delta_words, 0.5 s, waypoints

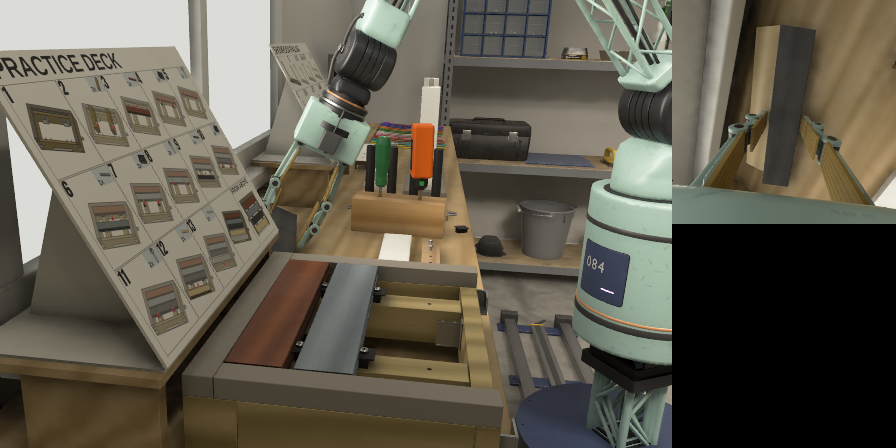R -87 346 1163, -41 91 -2, 91 42 5, 67. Base. Camera 388, 1 28 96, 100 -3 0

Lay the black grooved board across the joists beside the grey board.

R right 0 close 21 B500500500
